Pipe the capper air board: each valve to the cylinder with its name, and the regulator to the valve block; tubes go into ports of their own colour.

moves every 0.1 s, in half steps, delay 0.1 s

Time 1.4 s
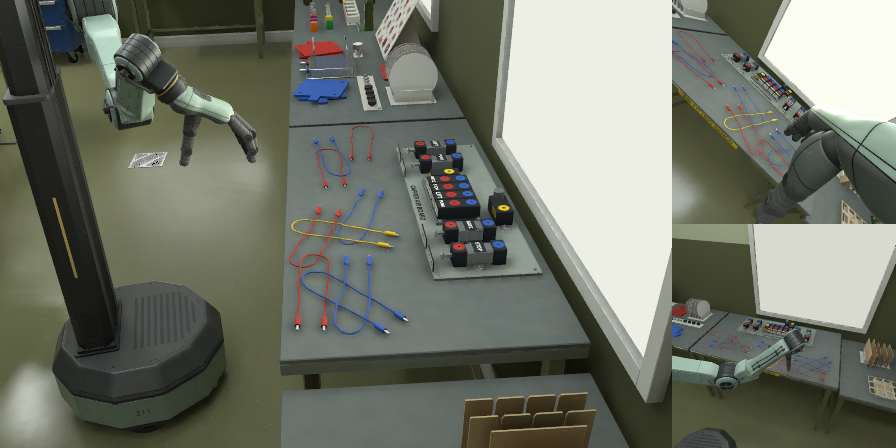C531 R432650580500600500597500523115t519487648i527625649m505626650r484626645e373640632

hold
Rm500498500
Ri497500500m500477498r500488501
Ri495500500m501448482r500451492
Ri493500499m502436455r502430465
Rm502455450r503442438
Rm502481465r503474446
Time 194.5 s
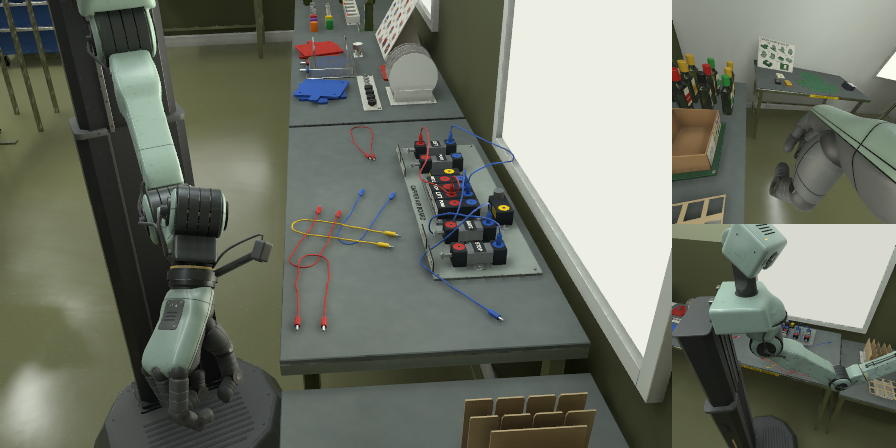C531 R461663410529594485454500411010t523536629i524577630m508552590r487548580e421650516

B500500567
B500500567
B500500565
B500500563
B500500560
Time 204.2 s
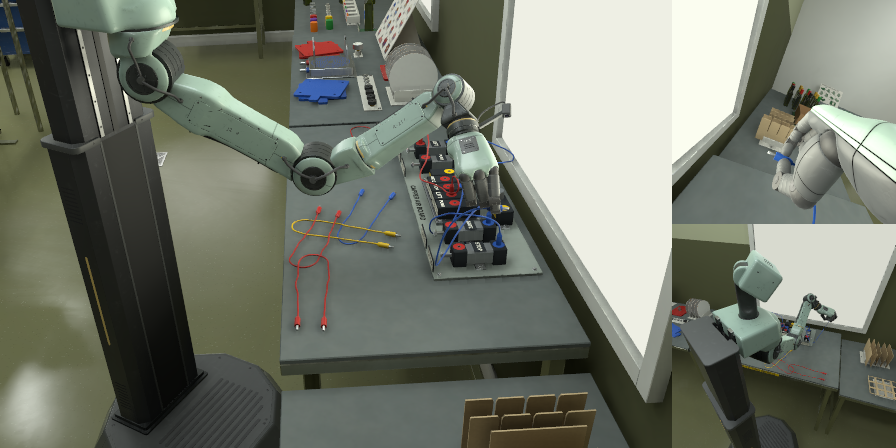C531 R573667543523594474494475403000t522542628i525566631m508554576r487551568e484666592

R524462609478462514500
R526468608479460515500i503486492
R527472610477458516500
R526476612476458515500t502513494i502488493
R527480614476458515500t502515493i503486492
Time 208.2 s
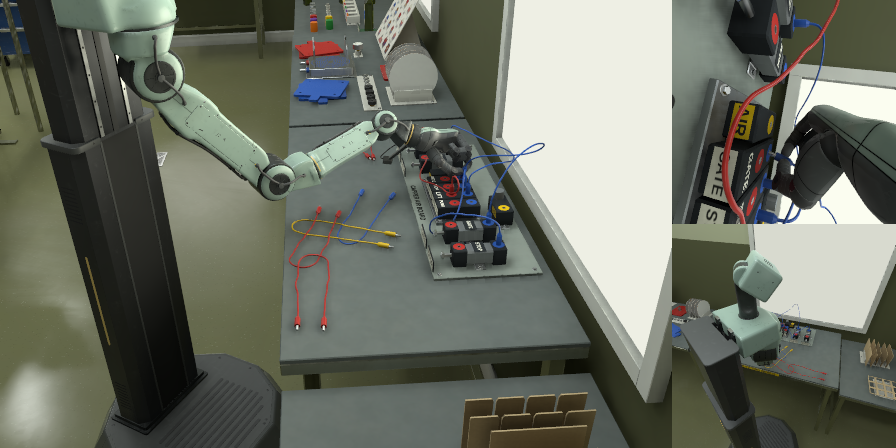C531 R582707664562553442571492570000t523542628i525566631m508555576r487551568e453690631

R494504510t502508497i501493496
R495504507t503509496i502491495
R496504505t503510495
Rt502511495i502490494
Rt502511495
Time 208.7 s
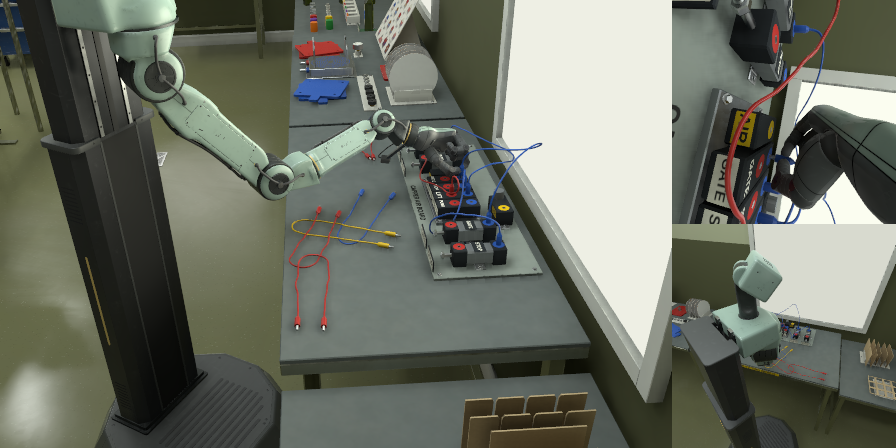C531 R581707665562553442571492570000t523542628i525566631m508555576r487551568e453690631

hold
R501502502
hold
hold
R498502501499500498500t503514494i503488493m500499500
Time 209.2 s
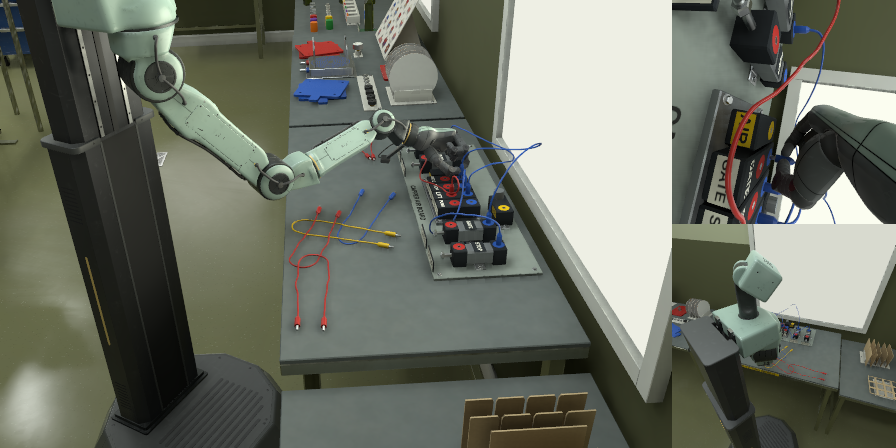C531 R581707666562553442571492570000t523541628i525566631m508555576r487551568e453690632

R498504501t504522488i505480487m500499501r500500501
R498508501t504526483i504475481
R497516499501500497500i503474480
R497524495504500495500t506528483i506473480m500500499r500500499
R495536494506500495500
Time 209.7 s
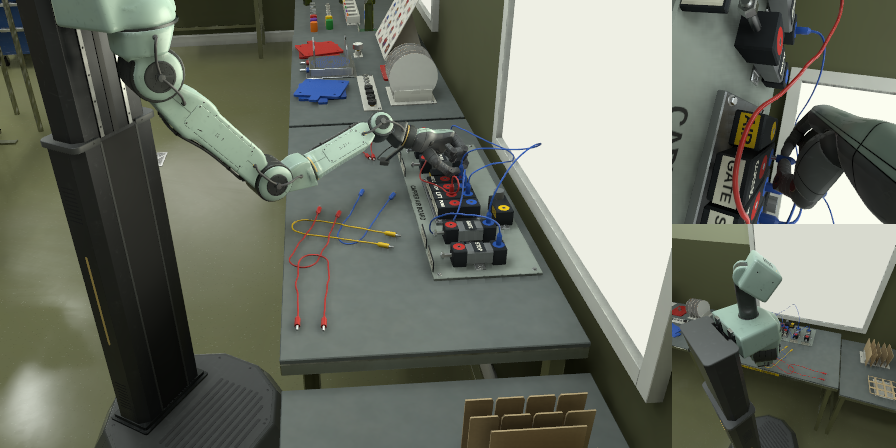C531 R580708665564551443571490570000t522543628i525567632m508554577r487551568e452691631

R495542494506502495500
R493550495505502497500t505527483i507472479
R495546494503500501500
R497536495498500505500
R501518497494500510500
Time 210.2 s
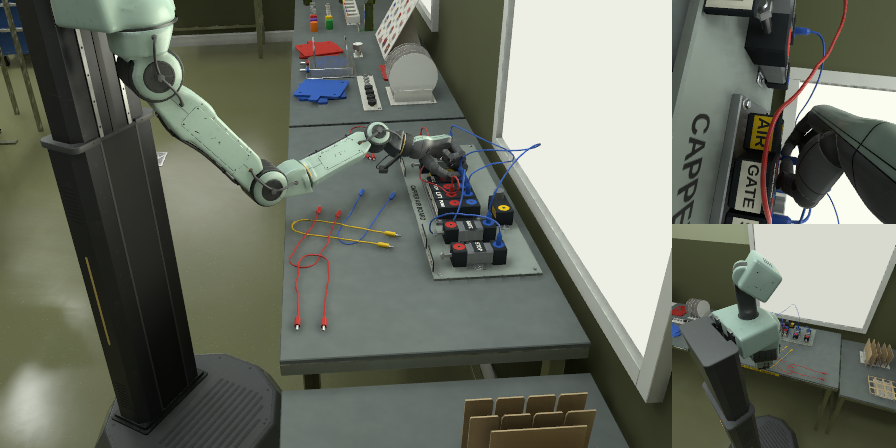C531 R580711665567551445570483569000t519545628i524568633m508554576r487551567e449693629

R505502502490500512500
R505500502493500508500
R504500500
hold
hold
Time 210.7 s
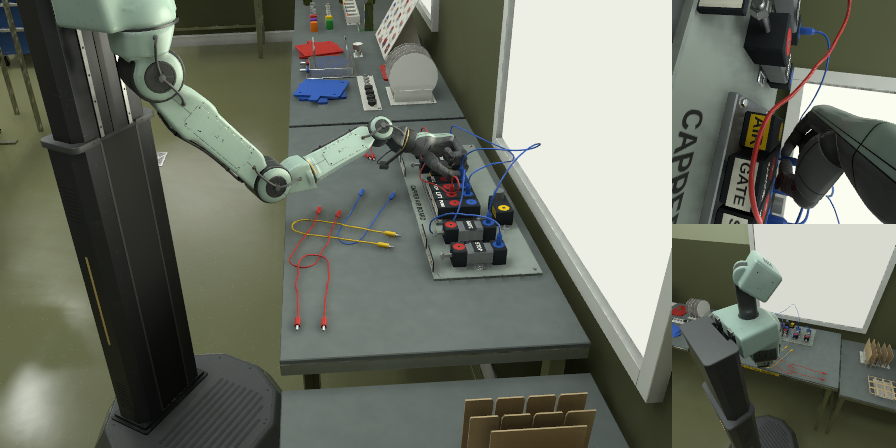C531 R580711665564552443571490570000t520544628i524567633m508554576r487551567e451691631

R503502501
Rt505521488i505478485
R503500501t502507497i502492496
Rt500499500i500501500
hold
Rt500499499
R500502496i499501500
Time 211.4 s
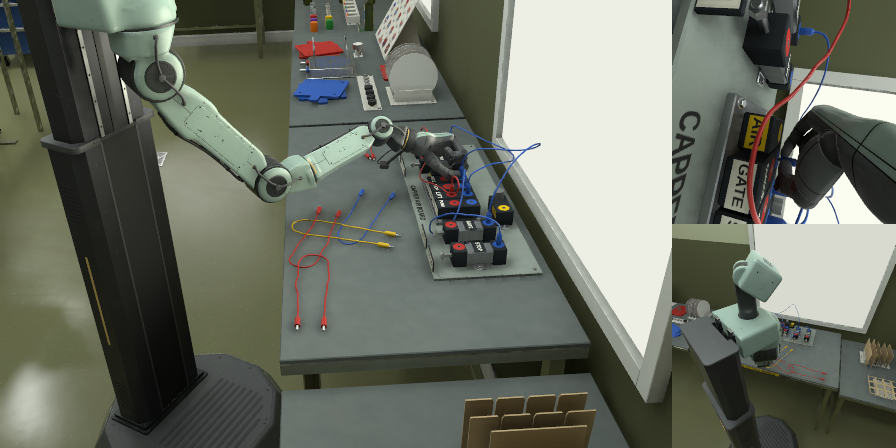C531 R580711666564552443571490570000t519542629i524568633m508554576r487551567e451691631

Rt500497500i499504500
Rt501493500i499509499m500499504r500499503
R502500499t502494501i499509498m500498508r500497507
Rt502498500i500503498m500499510r500497508
R500494500t501502500i500499499m500500508r500499507
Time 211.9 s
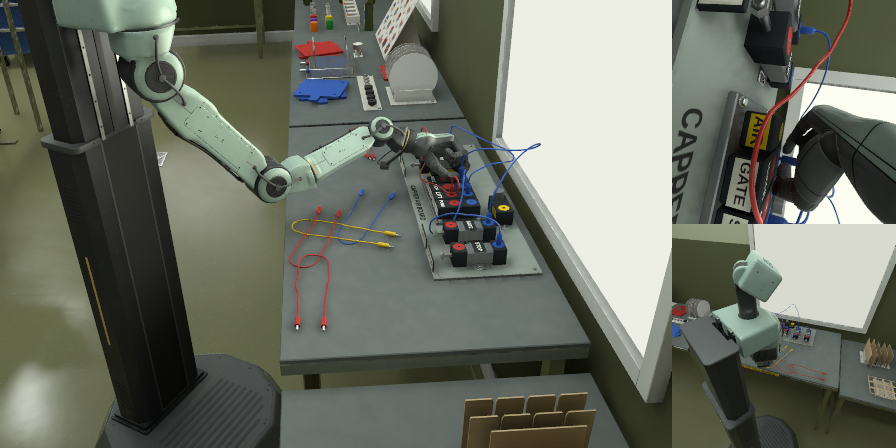C531 R580711665564552443571490570009t520536628i523576632m508552580r487550571e451691631

R503474496499502503500t501503500m500501505r500500505
R506456495498500505500i500498500
R505466497m500500502r500500502
R502488499
Rr500500501
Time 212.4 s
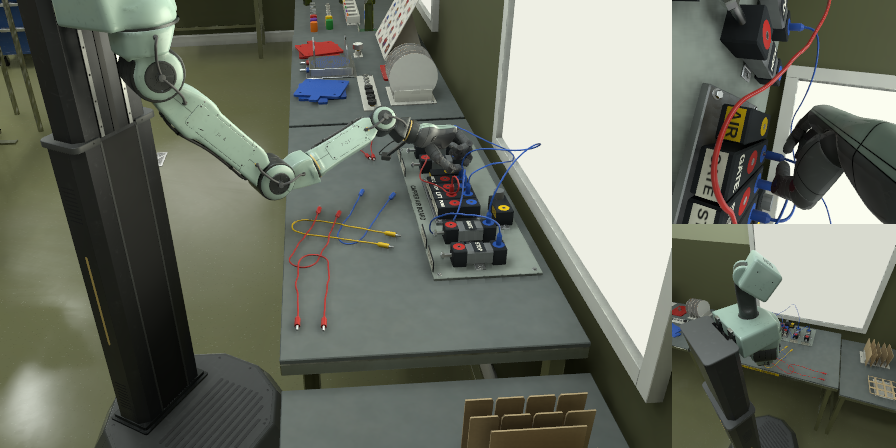C531 R581704665562553443571492570005t522539629i524574631m508552589r487548579e453690631

Rt500499500i500498500
Rt500503500i501495500
Rt500504500i501495500
Rt500504500i500495500
Rt500503500i500495500
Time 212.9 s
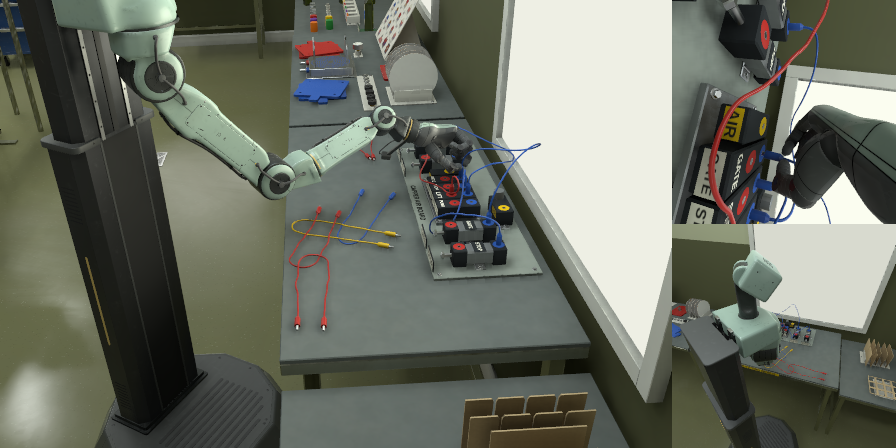C531 R581704665562553442571492570000t522542629i525570631m508552589r487548580e453690631

Rt500503500i500495500
Rt500504500i501495500
Rt501503498i501496498
Rt502514492i503486491m500500497r500500497
Rt504523486i505478485m500500496r500500496
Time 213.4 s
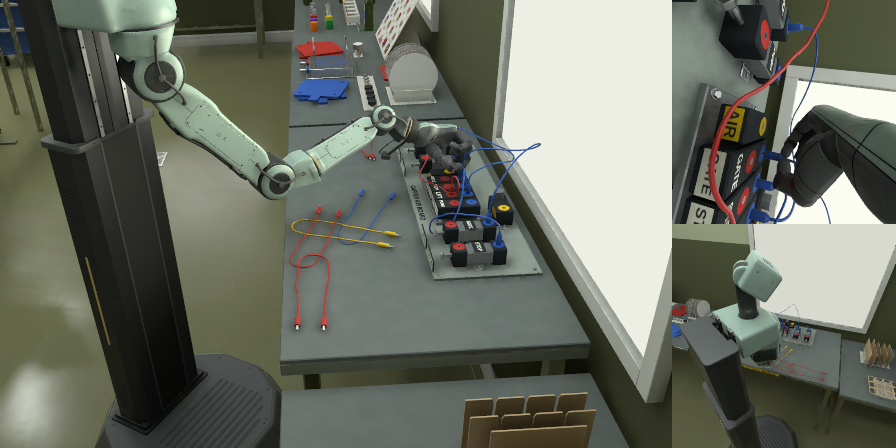C531 R581704665562553442571492570000t522543629i525565631m508552589r487548580e453690631

Rt504526483i505476482
R497506499502500499500t505526483m500500496r500500497
R495514498t506527482i506476482m500500496r500500497
R491524496504500498500t506526483m500500496r500500497
R489536497505500497500i506476482m500500496r500501497
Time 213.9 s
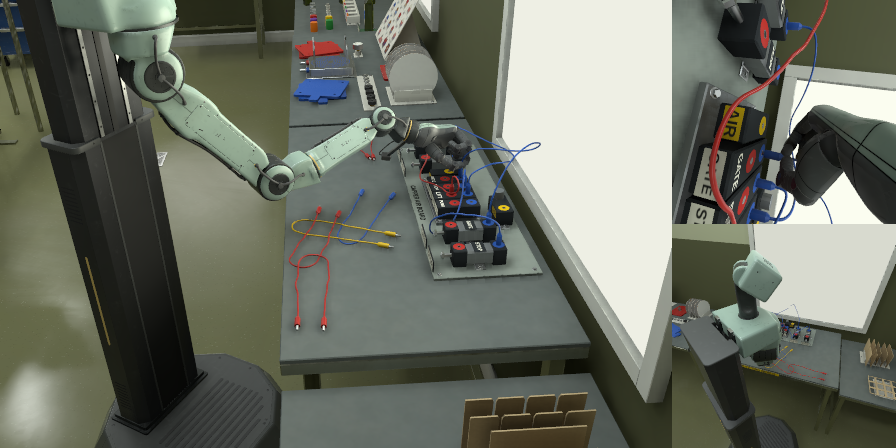C531 R581704664563553443571490570000t519550626i525562630m508552582r487549574e453690631

R488548495505500497500t508522486i506476482m500500496r500501497
R490558494504500498500t508523485i506475481m500500496r500501497
R491558496501500502500m500501497r500501497
R494556496
R499542498492502511500m500502499r500501498
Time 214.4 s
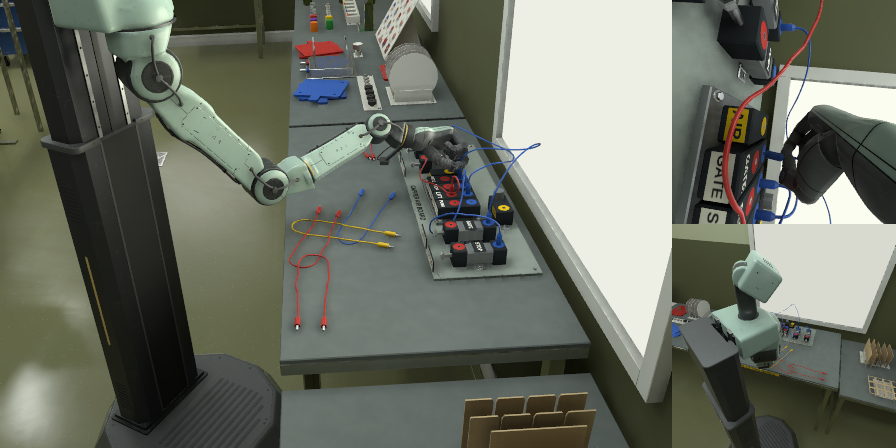C531 R580705664567552446570482569000t517552626i525563630m508553576r487550569e450692629

R503528501489502514500
R503526501489500510500
hold
R497526495497500504500
hold
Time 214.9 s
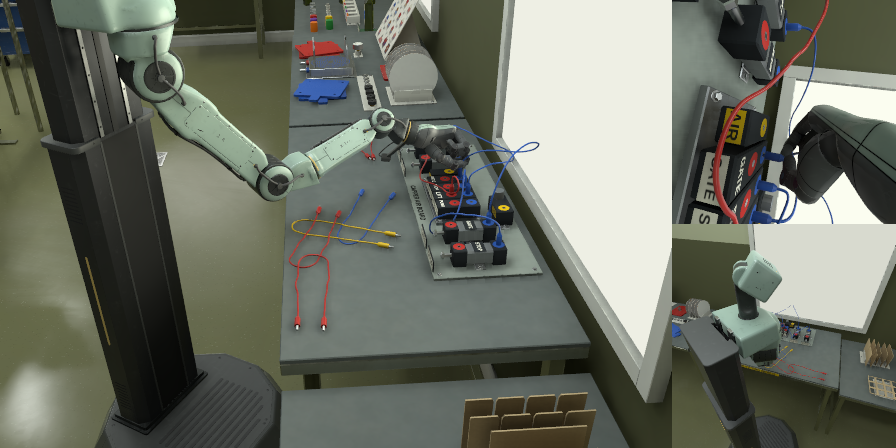C531 R581705665564552444571489570000t517552626i525562630m508554576r487551567e452690631

hold
hold
R497512495
R499500494
R500498496t510523485i506475481r500501500
hold
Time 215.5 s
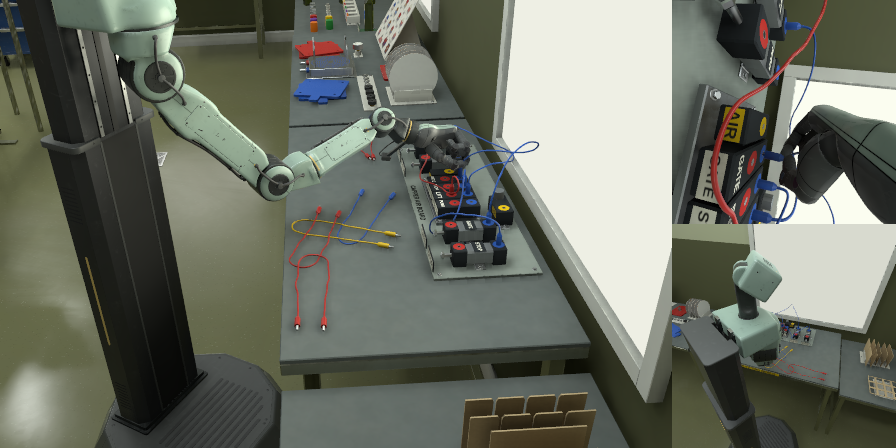C531 R582704664563553443571490569000t517552626i525561630m508554576r487551567e453690631

R495504496499500498500
R497510495501500497500t510523484
R494522492504500498500i506475480
R492534488505500497500
R491546487504500495500
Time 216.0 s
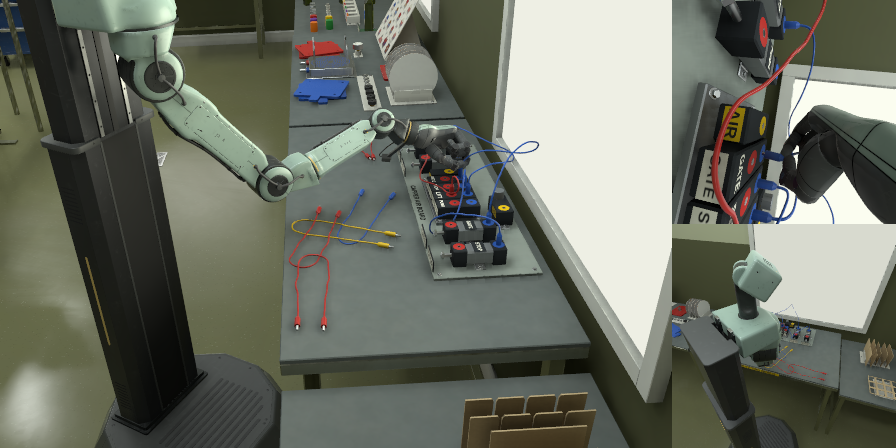C531 R581704664564553444571487569000t517552626i525561630m508554576r487552567e452691630

R491556487504500498500
R492558488
R495554489496500506500
R499540494492500511500i506474481
R502526499487500514500
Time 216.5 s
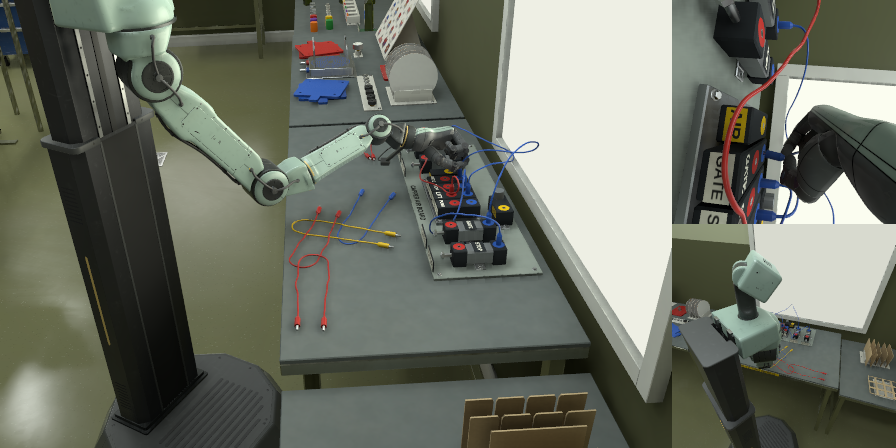C531 R581705664567552447570480569000t516553626i525562630m508554576r487552567e450692629

R502522499
hold
hold
R498512496
R498502496t510522485
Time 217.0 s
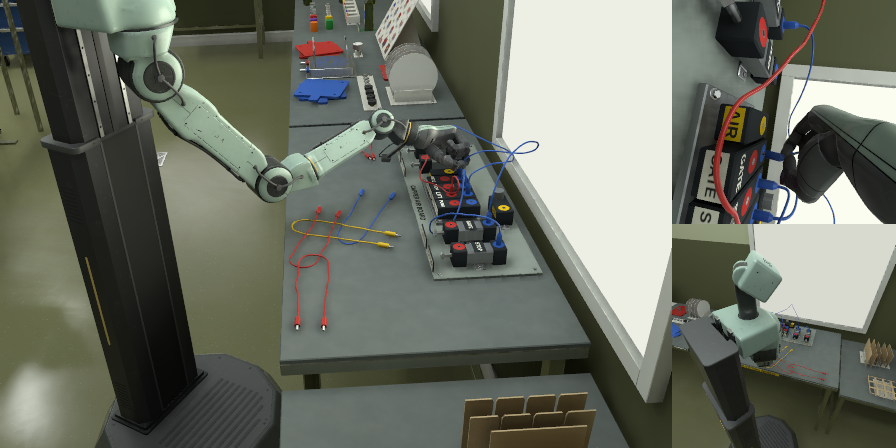C531 R581704664564553444571487569000t516553626i525562630m508554576r487552567e452691630

R498502496t509514491i504483488m500500502r500499503
Rt506499498i501499497m500498509r500499506
R495502496t503488502i498511501m500497508r500497510
R496502497498500501500t504486502i498514501m500499510r500497508
Rt505486503i498513501m500500507r500499506
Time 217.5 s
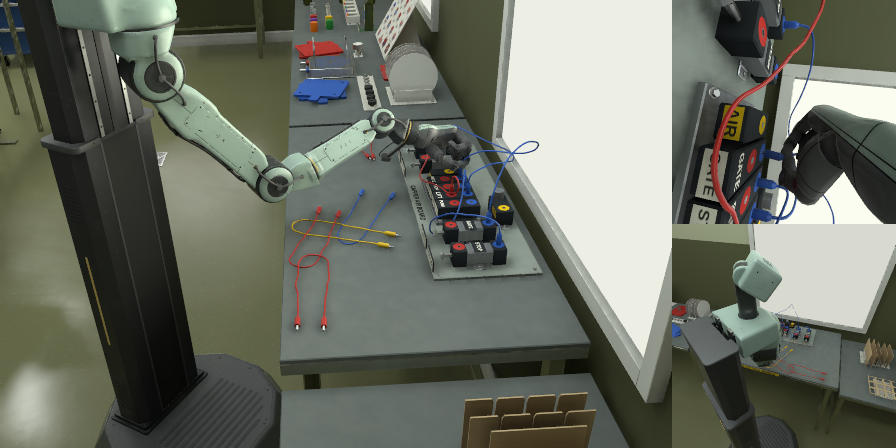C531 R581704664564553444571488569000t518549626i526565629m508552583r487550574e452691630

Rt505488503i499505500m500500503r500500503
Rt503495502i500500501m499500501
Rt500502500i500498500
hold
Ri500499500
